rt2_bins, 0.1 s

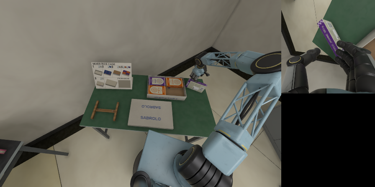R 902 -99 196, 23 -29 -93, -65 66 -37, 49, tips 0 -37 176, 30 35 178, 0 35 178, -30 35 178. Base. Camera 7 225 1019, 52 17 -83, 32 -95 0

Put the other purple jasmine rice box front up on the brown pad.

0 128 126 127 122 141 143 174 128 128 128 128 128 128 128 128 128 128 128 128 128 128 128
